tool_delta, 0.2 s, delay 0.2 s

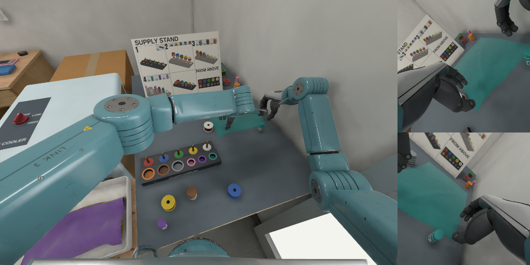R 295 450 482, 0 100 1, -14 -1 99, 42, tips 15 19 125, 21 75 126, 4 75 125. L 109 450 428, 0 100 1, 15 1 -99, 42, tips 15 -19 124, 21 -75 126, 4 -75 125. Base. Head 0 50. Camera 517, 0 77 64, 100 0 0

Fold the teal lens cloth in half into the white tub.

R500500519500500500499t500500500i500500500m500500500 L501501520500500500501t500500500i500500500m500500500 B500500500 E499500
